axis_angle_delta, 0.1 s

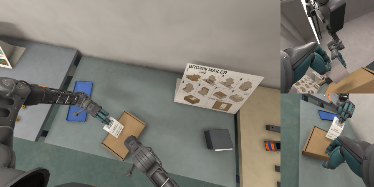R 190 57 914, -8 -18 -98, 40 89 -19, 31, tips 15 24 124, 21 70 125, 4 70 126, -13 70 122. L 248 238 964, -12 -89 -44, 5 44 -90, 0, tips 16 -34 122, 22 -48 123, 6 -46 123, -10 -40 63. Base. Head 26 69. Camera 210 25 1716, 33 16 -93, 44 -90 0

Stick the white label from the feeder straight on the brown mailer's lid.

right position: -0.4 -3.0 0.4; rotation: -0.35 0.01 -0.94 1.2; gripper: 3.1; index: 0.0 -0.1 0.0; middle: 0.0 0.1 0.0
left position: -1.2 -3.2 0.2; rotation: 0.95 -0.13 0.27 1.9; thumb: 0.0 -0.5 -0.2; index: -0.1 0.5 -0.1; middle: -0.1 0.5 -0.1; ring: 0.0 0.0 -0.2
base: 0.0 0.0 0.0
